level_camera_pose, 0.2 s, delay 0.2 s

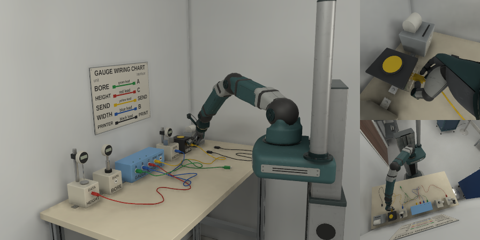R 40 584 1942, -62 79 1, 47 36 80, 13, tips 17 27 106, 17 67 108, 7 43 73. Base. Camera 626, -1 22 98, 100 3 0
R510646735438579501547536580013t500500500i500500500m500500500 B500500500

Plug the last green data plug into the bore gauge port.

R517639734438579503549536579013m500500502
